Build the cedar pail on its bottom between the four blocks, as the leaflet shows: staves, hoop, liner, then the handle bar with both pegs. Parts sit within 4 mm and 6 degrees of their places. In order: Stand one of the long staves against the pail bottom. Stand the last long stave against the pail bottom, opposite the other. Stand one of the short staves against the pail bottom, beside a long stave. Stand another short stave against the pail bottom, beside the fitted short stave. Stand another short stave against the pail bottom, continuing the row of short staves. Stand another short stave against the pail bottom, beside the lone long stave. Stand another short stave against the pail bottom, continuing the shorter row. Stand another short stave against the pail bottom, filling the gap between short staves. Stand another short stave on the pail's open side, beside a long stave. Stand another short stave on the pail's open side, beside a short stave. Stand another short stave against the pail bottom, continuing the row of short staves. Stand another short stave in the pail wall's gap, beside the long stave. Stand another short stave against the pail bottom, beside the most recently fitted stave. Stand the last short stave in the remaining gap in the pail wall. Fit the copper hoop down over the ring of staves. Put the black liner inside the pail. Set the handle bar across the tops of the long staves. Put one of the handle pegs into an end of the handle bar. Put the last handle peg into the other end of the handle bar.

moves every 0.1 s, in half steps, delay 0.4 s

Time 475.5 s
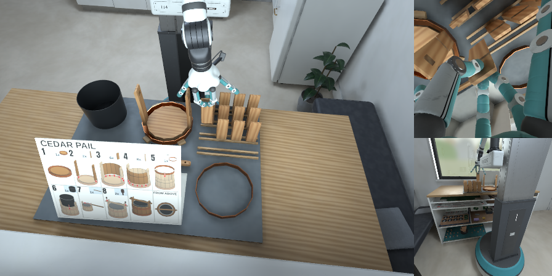C556 R504663393512599499496499400008t500488647i600468640m506510647r493510646l400468640e483534470

R440400508501448504500
R423418509501434504500
R406440511501424504500
R395458512501418504500
R390476513501416502500
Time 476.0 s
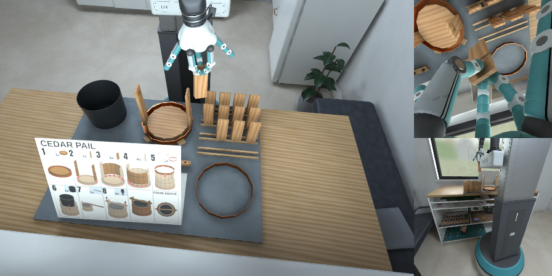C556 R497626393509600501525498403008t500488647i600468640m506510647r493510646l401468640e479524485

R390490513501414502500
R389504512503414503500r505490494
R388516514506416502500
R394536514506420502500
R407554511504430501500
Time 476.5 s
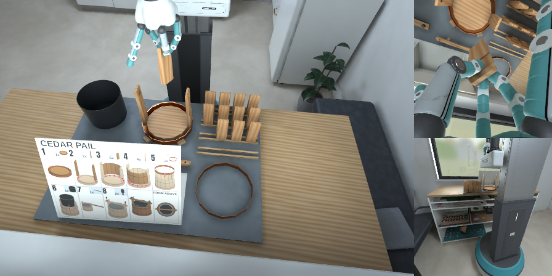C556 R470613396504600506585500447008t500488647i600468640m506510647r493510646l401468640e472522490

R426576510504444499500
R446598508502458501500
R465614505502472501500
R482624503500486500500
R495628503
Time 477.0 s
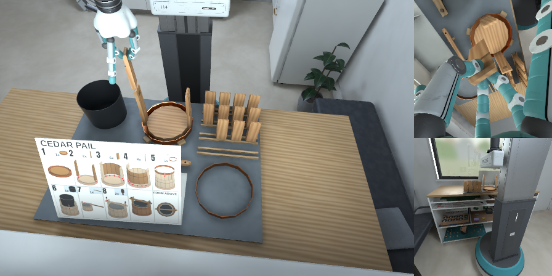C556 R442623399498599511599500517008t500488647i600468640m506510647r493510646l401468640e465524486

R499626504m494488493
R501614504499500502500
R501596502
R501572502
R499548502
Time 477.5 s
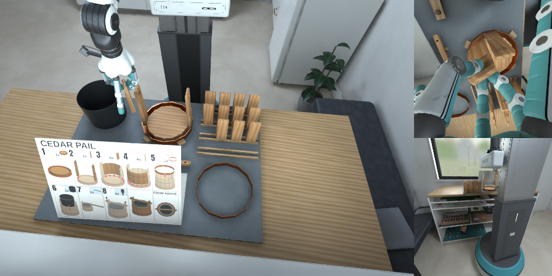C556 R435656399496599512594499535008t500488647i600468640m506510647r493510646l401468640e459532473

R499526502
R499510502
hold
hold
R501498502
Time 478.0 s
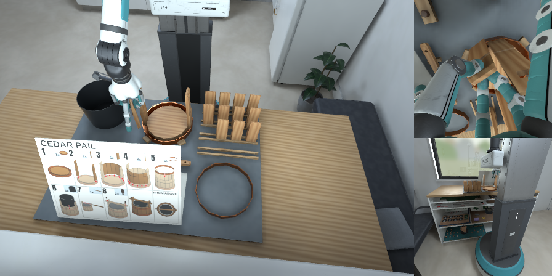C556 R435677399496599512594500535008t500488647i600468640m506509647r493510646l401468640e456543462

R507502504
R513504504499502502500
R521508506
R524510509
R518512511
R510514509
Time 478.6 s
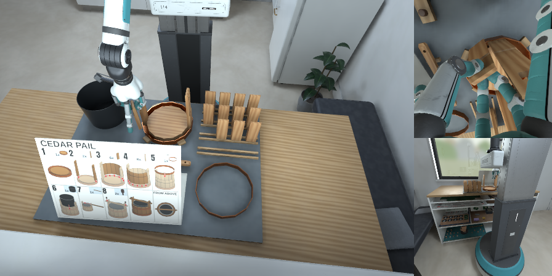C556 R436679400495599512594500535008t500488647i600468640m506509647r493510646l401468640e457543461

R503516505502500501500
R499520504
R499522504
R499522504
R499516502
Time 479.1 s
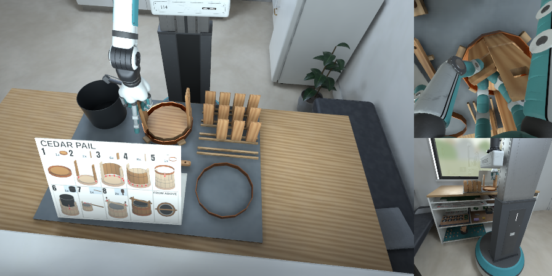C556 R441682401494599512594501534008t500488647i600468640m506509647r493510646l401468640e459544460

R499510502
hold
Rm495488492
hold
hold
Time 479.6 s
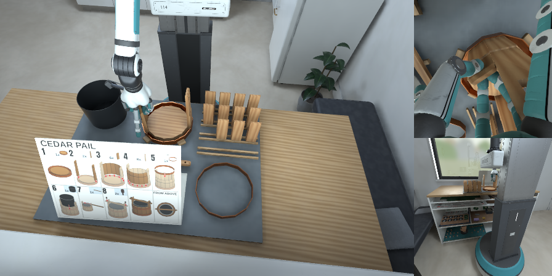C556 R441688401494599513594501534008t500488647i600468640m506509647r493510646l401468640e458547457

R499500502t500507496m497494497r503495497
Rt500499500m500500501r500500501
Rr499500500
Rm500501500r499501500
R499498502t500500499m500501499
R498494501t500499499m501501499r499501499
R499484504t500495499i501500499m503504499r497504499l499500499
R499472504t500491500i507498495m507508499r495507500l493498495
R503452503498502499500t500493500m506507499l490497492
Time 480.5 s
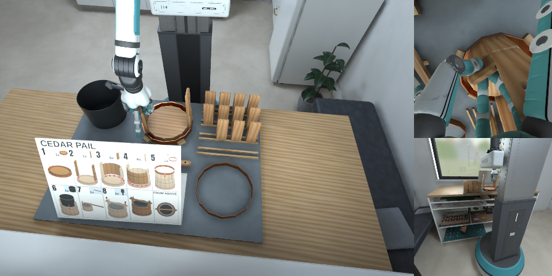C556 R441689401494599513594501534011t500486647i600468640m507511648r492511647l401468640e458548457

R510432503498508501500t500497500i508497493m504504500r497504501
R522416504498516501500i507498494
R538406506498526501500i506498494l496498497
R557408510497542503500
R578420512495556505500
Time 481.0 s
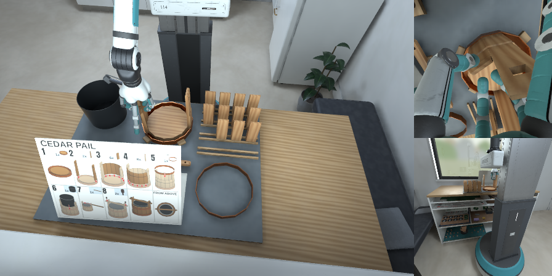C556 R441680402494599512595501533027t500478646i605466636m513518646r487517646l394466635e459544460

R596440513495568505500i502499499l495499496
R606458515493576504500
R606480515493578504500
R603496517493578502500
R598512515494580500500
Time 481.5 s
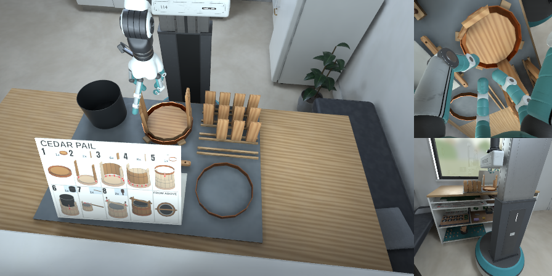C556 R457657404495599509600506494028t500478646i612464630m513518647r487518647l391464632e467530474

R592526513494580500500
R586542512494580500500
R575562513492582500500
R561576511492580498500
R545576509495566496500
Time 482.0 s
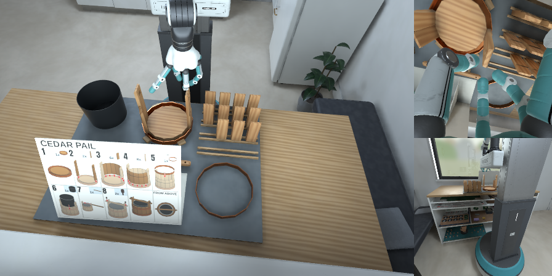C556 R484655407496600506573507432028t500478646i613463629m513518647r487518647l388464630e478526481

R527566506497550497500l498499498
R513552506496536499500
R505536504496522499500
R501518502499510498500l500500499
hold
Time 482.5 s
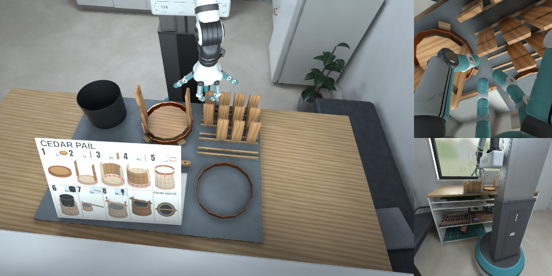C556 R503672410498600502509502400028t500478646i613463629m513518647r487518647l388464631e487532473

hold
R497510503r501499500
R495526503t500504500m498497500r503496500
R496536501m497496500
R498538501t500504500m497496500r503495500
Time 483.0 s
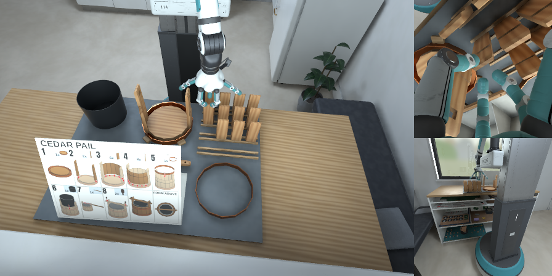C556 R506681410500600500490500400028t500478646i613463629m513518647r487518647l388464629e489536468

R499536502t500505500m497496500r503495500
R499530504m497496500r503495500
R498516501498498499500t500505500m497496500r504495499
Rt500505500m497496500r504495499
Rt500499500m497495500r501499499
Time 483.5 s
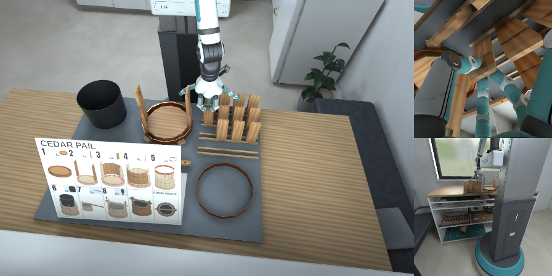C556 R505689410500600501490501400019t500482646i613463629m511515647r490514647l388464629e490541464

R499498504t500502499m499498499r501498499
Rt500507496i498501502m497496496r504494496l501500501
R499496502t500513493i494502505m495494494r506491494l503501503
R498490501t500514492m493491493r507489493l505501505
R498478501i494502505l506502505
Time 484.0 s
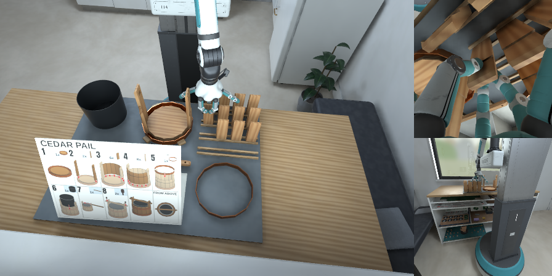C556 R505693410500600500491500400010t500486647i613463629m508511648r493510648l388464629e491543462

R498458501500498500500i494502505m494491494l506502505
R499438504500496500500i494502505l506502505
R499416504500492500500i494502504l506502504
R498396501500490500500i494502504l506502504
R498380501500486500500i494502504l506502504
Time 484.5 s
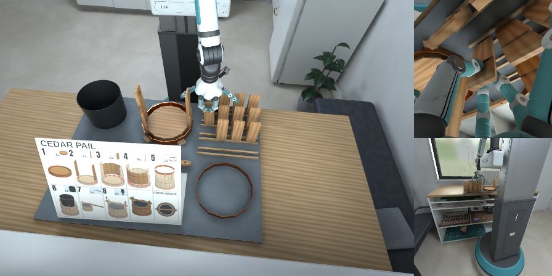C556 R506689410500600500491500400008t500487646i606465635m507510646r494509647l393465633e490542463

R496370501502482501500i493502504l507502504
R486370498502474501500
R475376493500462500500i496501502m495491495l506502504
R460392489500450500500i496502502l505502503
R446410485502438501500
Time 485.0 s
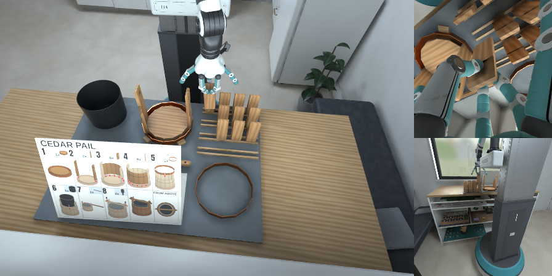C556 R505662410500600499502499400008t500487646i597468641m507510646r494509647l401468640e486529478

R435434480502428501500i496501502r506489493l504501502
R425454477500420500500
R420472475500418500500
R420486475499420502500
R417496477499420502500
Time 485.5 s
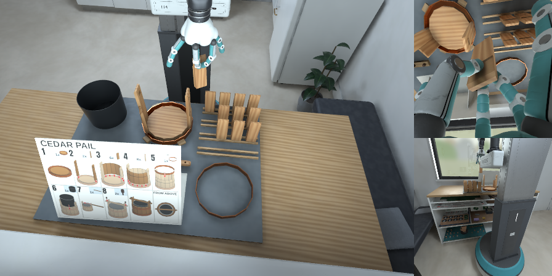C556 R496633407500600500546500411008t500487646i591471644m507509646r494509647l409471644e479520494

R415500476499418502500
R415506476499416502500
R415514476500414500500
R415526476500414500500
R419548477498420501500
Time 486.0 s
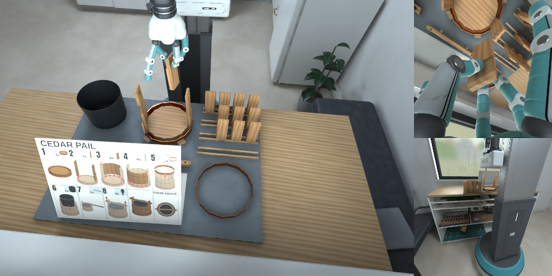C556 R474628399500600500595500469008t500487646i589471645m507509646r494509647l411471645e474521492

R427568479498426501500
R440588483499440502500
R456606488499454502500
R471618494498470501500
R484622498498484499500r505488493
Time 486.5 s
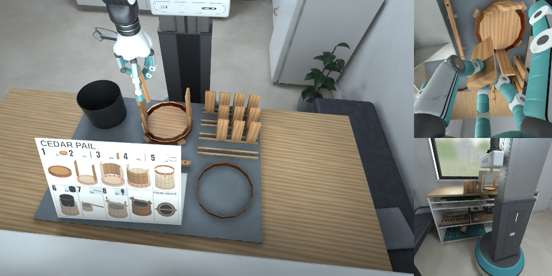C556 R451637392501600500589499546008t500487646i589471645m507509646r494509647l411471645e467526482

R496608501
R499590502
R501566504498500501500
R501544504
R501522502
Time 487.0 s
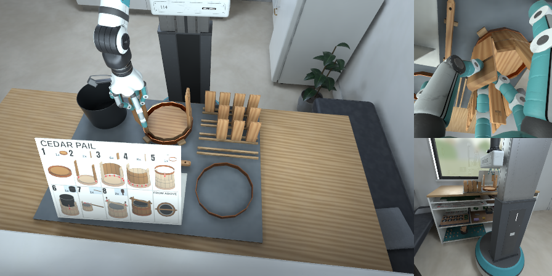C556 R442668389501600501569499572007t500487646i589471645m507509646r493509647l411471645e459538466

hold
hold
hold
R507502506498498499500
R513506512496498501500
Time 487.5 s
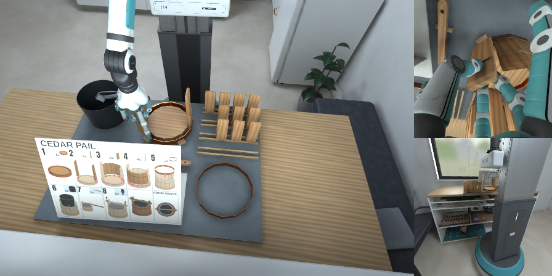C556 R442682389500600500569500572007t500487646i589471645m507509646r493509647l411471645e458546458

R518508516496498501500
R519510520496498499500
R514512518
R505514512
R500518506
R499520504
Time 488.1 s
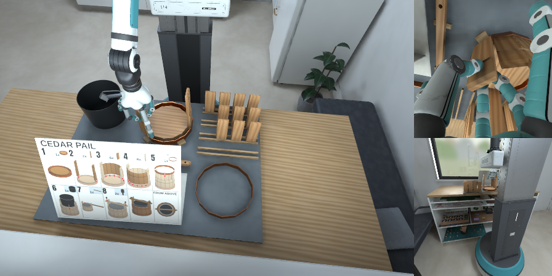C556 R445683391500600498568502573007t500487646i589471645m507509646r493509647l411471645e459545459

R497522503
R497520503
R499516504
R499510502
hold
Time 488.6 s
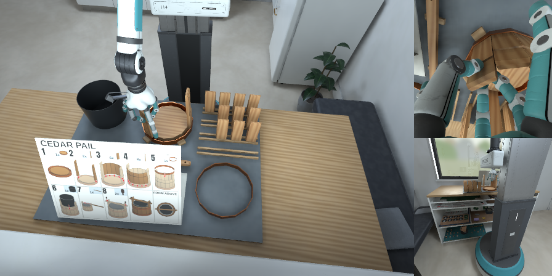C556 R447688393500600497568502573007t500487646i589471645m507509646r493509647l411471645e459546458

hold
hold
hold
R499500502t500510494m497494496r503491495
R499502502t500503498m499498499r501497498
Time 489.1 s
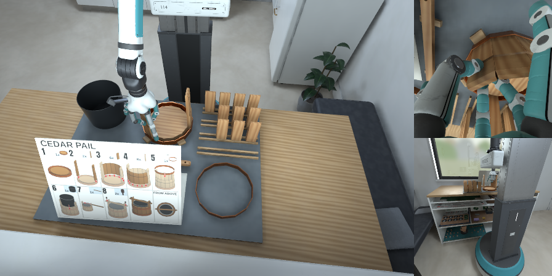C556 R447692393500600497568502573007t500487646i589471645m507509646r493509647l411471645e459548456

R499500502t500499500m500501500r500501500
hold
R499498502m501501500r499501500
R499494502t500499500
R499486502t500497500m502502500r498502500
R499472502t500493499i508498496m505506499r495507499l492498496
R503452505500502500500t500493500i513496492m505507500r495507500l487496492
R508436508500508500500t500496500i518494488m504505500l487496492
R521420514500520500500i514496490l487496491
R534410520501532498500i512496491l490497493
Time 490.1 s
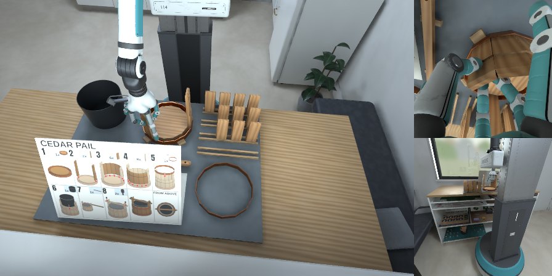C556 R447691393500600497568502573012t500485647i589471645m508511647r492511647l411471645e459548457

R550412529501548498500l492497494
R564424537502560499500l494498495
R575444544502570499500i501500499
R583462546503576497500
R584476549501580496500i501500499
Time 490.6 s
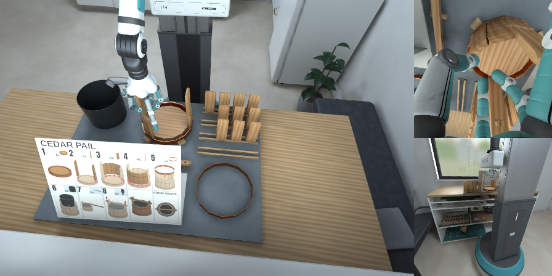C556 R451672396500600497578502563028t500478647i608465633m513518646r487518647l394466635e463536468

R582488548501580496500l499500499
R580498547503580497500
R579506545503580497500
R575512544502582499500
R571522543502584499500
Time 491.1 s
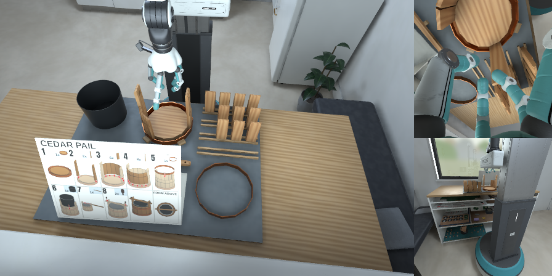C556 R472658407500600497600500500028t500478647i612464630m513518646r487518647l388464630e473525483

R566530539501584498500
R557546535501586498500
R548558530501584498500
R535560522501574498500
R524554517501562498500
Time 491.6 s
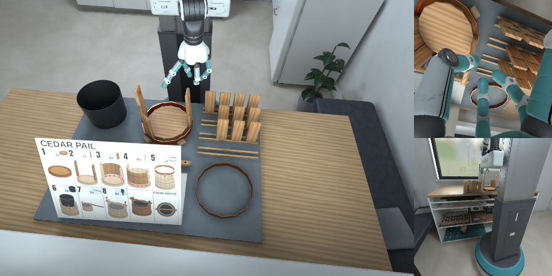C556 R494661420499600499570500429028t500478647i613463629m513518646r487518647l387464629e481523488

R513544512501546498500
R504532507501530498500
R501516504499514498500
hold
hold
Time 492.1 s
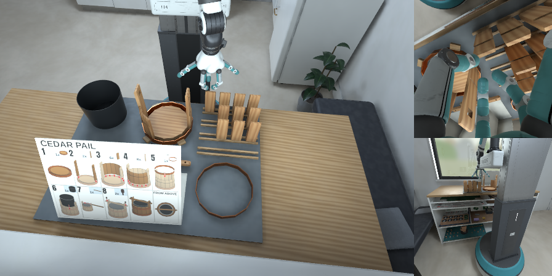C556 R507676427499600500505500400028t500478647i613463629m513518646r487518647l387464629e488528480

R498498501500500500500
hold
hold
R498512501t500502500m499499500r501498500
R498526501t500505500m497497500r503496500
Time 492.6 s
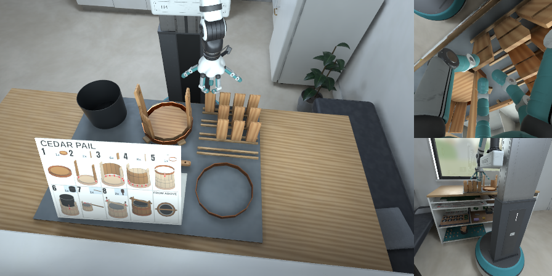C556 R508681428500600500491500400028t500478647i613463629m513518646r487518647l387464629e490530477

R498534501t500505500r503496500
R499538502t500505500m497497500r504495500
R499536504t500505500m498496500r504495500
R498530501t500505500m498496500r504495499
R498516501t500505500m498496500r504495499
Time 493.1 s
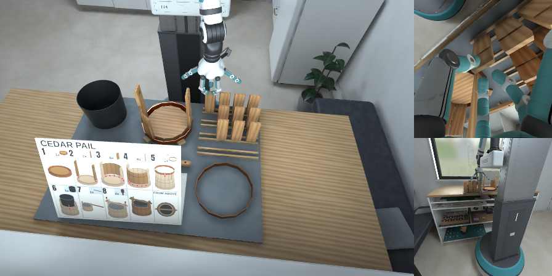C556 R507684427500600500491500400025t500480647i613463629m512517646r488517647l387464629e491532474

Rt500501500m497496500r501499499
Rt500500499m497496500
Rt500506497i499500501m498497498r502495497l501500501
Rt500512494i495502504m496495495r505491495l505501504
Rt500516491i494502505m494492493r507489493l506502505
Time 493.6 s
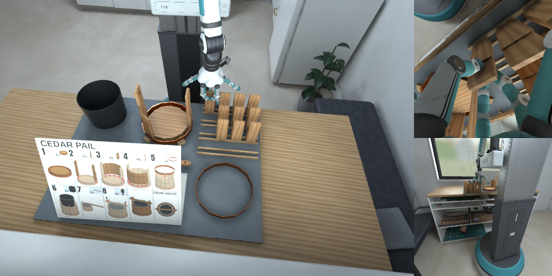C556 R507693427500600500491500400011t500487647i613463629m509512647r493511647l387464629e493538468

R498490501i494502505l506502505
R498478501t500513492i494502505m495491494l506502505
R499460504500498500500i494502505r506489493l506502505
R499440504500494500500i494502504l506502504
R498416501500490500500i494502504l506502504
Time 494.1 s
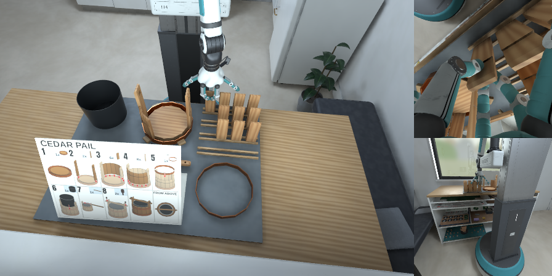C556 R507693427500600500491500400008t500488647i609465633m507511646r494510646l391465632e493538468

R498398501500488500500i493502504l506502504
R496384501500484500500i493502504l507502504
R495374496500476500500i493502504l507502504
R486374490500466500500i494502503l507502504
R478380483502454501500
